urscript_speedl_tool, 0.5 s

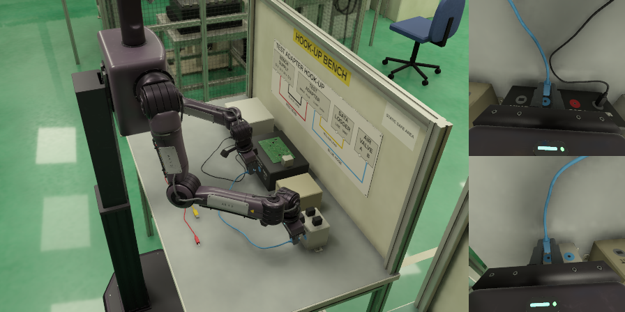R 211 1180 1046, 20 98 8, -36 -1 93, 13. L 69 1179 1419, 20 98 8, -36 0 93, 13. Base. Camera 1237, 0 61 79, 100 0 0

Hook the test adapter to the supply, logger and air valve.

speedl(in_tool([0.000, 0.000, 0.000, 0.00, 0.00, 0.00]), a=5) # right
rq_move(255) # right
speedl(in_tool([-0.021, -0.001, 0.003, 0.00, 0.00, 0.00]), a=5) # left
rq_move(255) # left
set_base([0.000, 0.000, 0.000])
